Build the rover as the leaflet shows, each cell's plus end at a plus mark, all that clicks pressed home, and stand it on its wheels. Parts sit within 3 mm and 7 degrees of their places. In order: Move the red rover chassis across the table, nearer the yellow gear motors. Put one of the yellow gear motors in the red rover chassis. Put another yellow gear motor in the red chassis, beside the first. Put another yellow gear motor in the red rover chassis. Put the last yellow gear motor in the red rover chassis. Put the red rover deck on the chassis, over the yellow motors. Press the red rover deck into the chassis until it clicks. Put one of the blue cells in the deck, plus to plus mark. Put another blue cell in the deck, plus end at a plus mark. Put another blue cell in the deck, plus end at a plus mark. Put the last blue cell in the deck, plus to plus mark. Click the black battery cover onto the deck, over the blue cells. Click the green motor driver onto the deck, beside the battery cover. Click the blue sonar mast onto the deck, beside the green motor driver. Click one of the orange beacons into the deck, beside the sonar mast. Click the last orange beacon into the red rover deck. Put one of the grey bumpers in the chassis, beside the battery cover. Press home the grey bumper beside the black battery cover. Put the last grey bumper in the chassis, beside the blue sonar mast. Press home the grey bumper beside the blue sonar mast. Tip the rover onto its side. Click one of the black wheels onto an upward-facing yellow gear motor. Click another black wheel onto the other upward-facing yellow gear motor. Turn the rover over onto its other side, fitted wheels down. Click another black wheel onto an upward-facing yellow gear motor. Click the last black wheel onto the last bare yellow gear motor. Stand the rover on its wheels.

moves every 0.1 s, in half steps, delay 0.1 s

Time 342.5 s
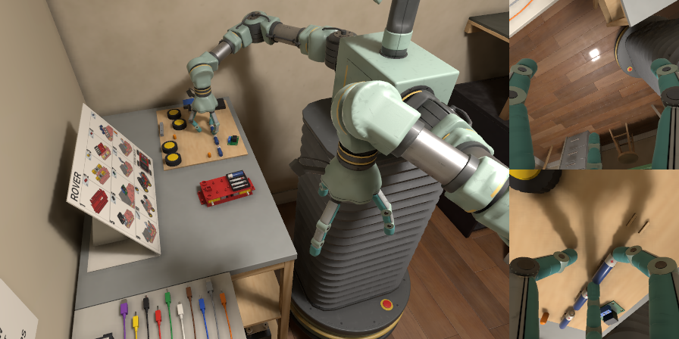C542 R446702537500600500597500525052t500469646i531517646m469517647e496624583 L531630358500600500472500596142t500582647i571459647m429459647e589597326

hold
hold
Ri494498499
hold
hold
R500480500
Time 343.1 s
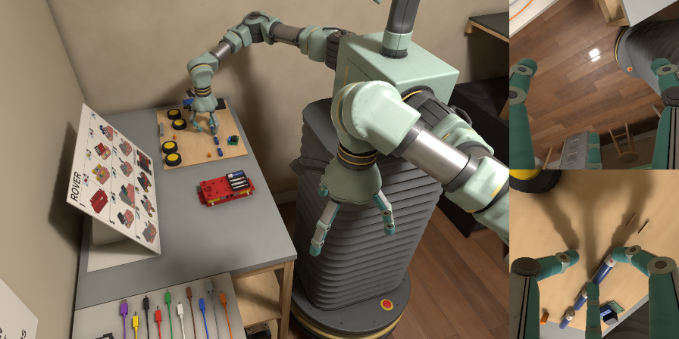C542 R446702537500600500597500525050t500470645i531516646m469516646e496624583 L531630358500600500472500596142t500582647i571459647m429459647e589597326

R500462497500502500500
R508444484500510500500
R519438464500522500500
R532448431500542500500
R544462400500558500500
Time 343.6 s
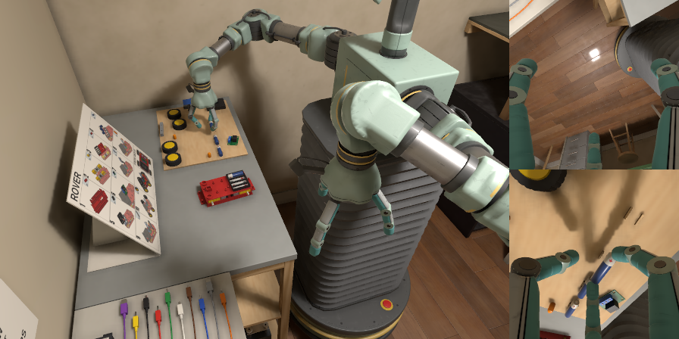C542 R447695534500600500598500518050t500470645i531515646m469515646e495621582 L531630358500600500472500596142t500582647i571459647m429459647e589597326

R552476377500572500500
R558482368500578500500
R559484365500580500500
R559484365500580500500e442512418
R559484365499582498500e441516407
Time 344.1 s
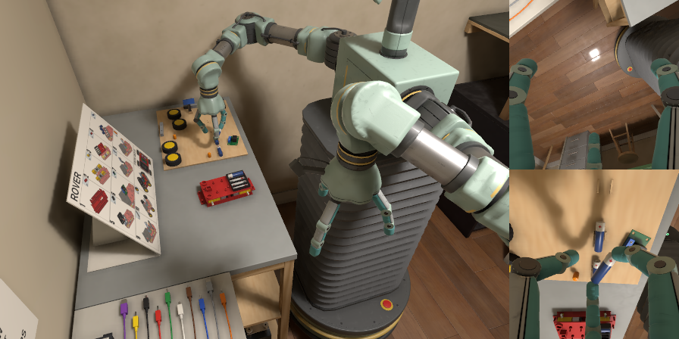C542 R456690509500600500596500470050t500470645i531515646m469515646e486623571 L531630358500600500472500596142t500582647i571459647m429459647e589597326

R560484367499582498500e443516398
R560484367499582498500
R560486367498582501500
R560486367498582501500
R558490371498578501500
